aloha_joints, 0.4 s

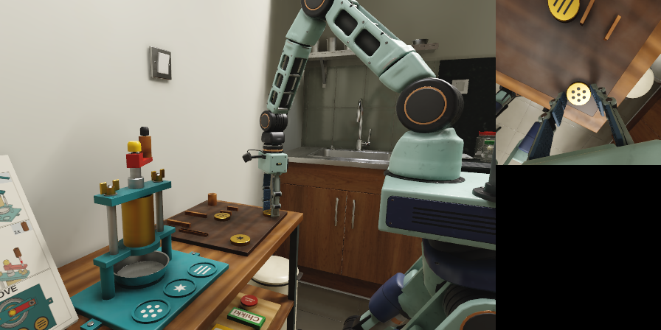R joints 13 38 -8 117 11 25 -77, 436 -145 38, 1 0 -100, 74 -67 1, 54. Torso joints 344. Base. Camera 78 727 339, 45 -88 -17, -89 -46 1
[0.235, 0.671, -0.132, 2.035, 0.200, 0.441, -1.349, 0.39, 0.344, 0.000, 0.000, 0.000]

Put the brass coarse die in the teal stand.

[0.235, 0.671, -0.131, 2.035, 0.198, 0.440, -1.351, 0.29, 0.344, 0.000, 0.000, 0.000]
